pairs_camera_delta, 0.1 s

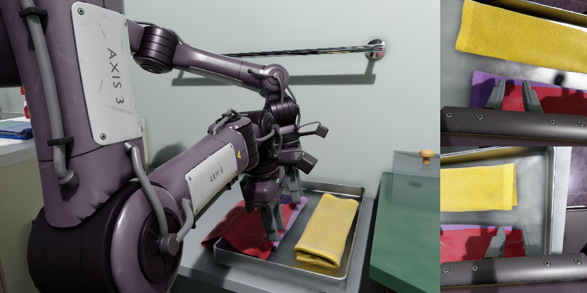R 108 161 639, 24 91 33, -41 41 -82, 28. L 190 118 807, 22 97 11, -38 19 -90, 28. Base. Camera 1104, -4 -97 -25

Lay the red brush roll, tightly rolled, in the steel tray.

R: position x=+0 y=-15 z=-5 rotation rx=-0.1 ry=+0.0 rz=-0.1 | L: position x=+2 y=-16 z=-4 rotation rx=+0.1 ry=+0.0 rz=-0.1 | base forward=+0 left=+0 turn_left=+0.0
